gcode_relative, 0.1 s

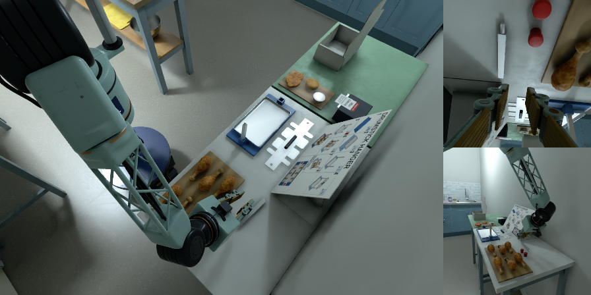R 873 70 104, 3 71 -70, -100 6 2, 33. Base. Camera 982 -157 956, -32 35 -88, 74 67 -1

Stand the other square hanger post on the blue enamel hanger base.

G91 G1 X8.7 Y-5.1 Z-6.7 A0.1 B0.0 C-0.2 S33.2
